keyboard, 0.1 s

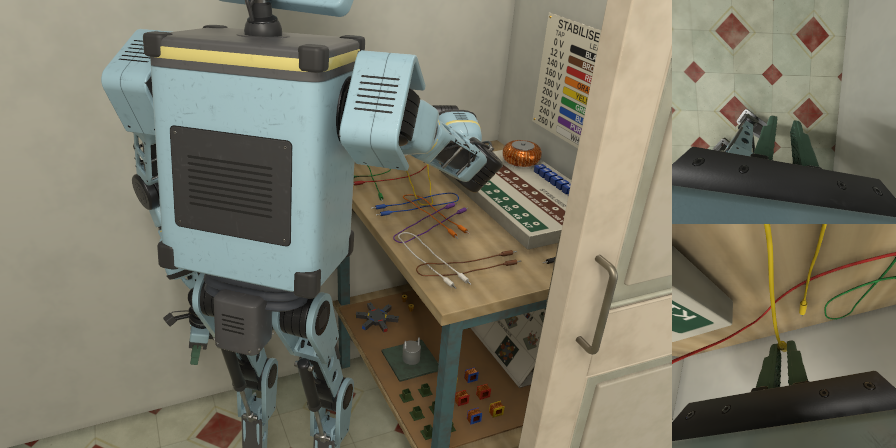R 244 778 1731, -16 70 69, -97 1 -23, 10. L -409 1208 1303, -25 97 -7, -14 4 99, 20. Base. Camera 1682, -1 52 86, 100 2 0

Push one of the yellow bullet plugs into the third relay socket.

R> d7 r16 s12 k5 q5 l2 x10
